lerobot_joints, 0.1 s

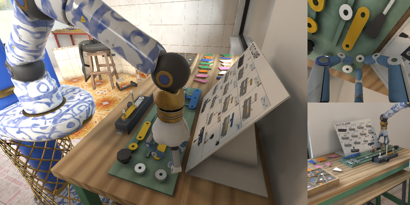R joints 14 49 10 75 -9 58 -2, 621 -74 882, 0 0 -100, 100 0 0, 29, tips 0 -23 133, 20 11 133, -19 11 132. Torso joints 522. Base. Camera 704 -356 1246, -34 79 -52, 93 36 -6
{"j1.pos": 13.5, "j2.pos": 48.7, "j3.pos": 10.3, "j4.pos": 74.7, "j5.pos": -9.4, "j6.pos": 57.6, "j7.pos": -1.7, "grip.pos": 20, "thumb_x.pos": 0.0, "thumb_y.pos": -22.7, "thumb_z.pos": 132.8, "index_x.pos": 19.5, "index_y.pos": 11.2, "index_z.pos": 132.7, "middle_x.pos": -19.3, "middle_y.pos": 11.4, "middle_z.pos": 132.4, "t1.pos": 521.9, "forward.pos": 0.0, "left.pos": 0.0, "turn_left.pos": 0.0}

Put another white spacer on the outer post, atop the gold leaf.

{"j1.pos": 13.2, "j2.pos": 50.6, "j3.pos": 10.0, "j4.pos": 74.2, "j5.pos": -9.6, "j6.pos": 56.1, "j7.pos": -1.5, "grip.pos": 20, "thumb_x.pos": 0.0, "thumb_y.pos": -22.6, "thumb_z.pos": 132.8, "index_x.pos": 19.2, "index_y.pos": 11.0, "index_z.pos": 132.7, "middle_x.pos": -19.4, "middle_y.pos": 11.0, "middle_z.pos": 132.4, "t1.pos": 521.8, "forward.pos": 0.0, "left.pos": -0.1, "turn_left.pos": 0.0}
